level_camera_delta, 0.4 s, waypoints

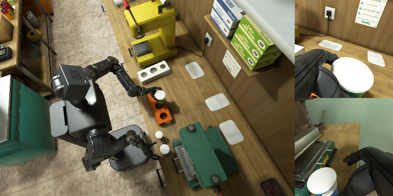R -78 1144 169, 72 68 14, 20 0 -98, 81, tips 13 -10 103, 20 88 105, 5 90 105, -9 34 56, -18 33 50. L -48 1096 541, 65 61 -45, -57 1 -82, 62, tips 12 -3 105, 19 -79 106, 5 -77 105, -9 -35 47, -18 -35 43. Base. Camera 1257, -11 89 43, 99 12 0

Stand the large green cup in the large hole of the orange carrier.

R499500500t500500500i500502499m500500500r500500500l501500499 L486508473500505500486t501487500i500506501m500505499r501501501l501501501 B500500500
